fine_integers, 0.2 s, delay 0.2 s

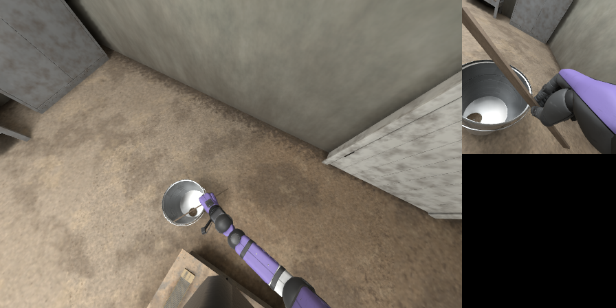R 383 12 194, 18 9 -98, 96 -24 15, 0, tips 14 39 122, 21 55 121, 6 53 122, -8 29 64, -17 31 57. Base. Camera 237 -42 1080, 24 -27 -93, -74 -67 0
38334,1165,19439,24210,19135,3087,0,1449,3905,12218,2150,5460,12098,584,5324,12192,-767,2856,6391,-1718,3113,5651,0,0,0

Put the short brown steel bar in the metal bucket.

43891,8747,22010,25443,19381,6103,0,1934,7304,10221,1998,4041,11507,471,3343,10971,-782,2861,6265,-1663,3124,5715,-7,24,-2
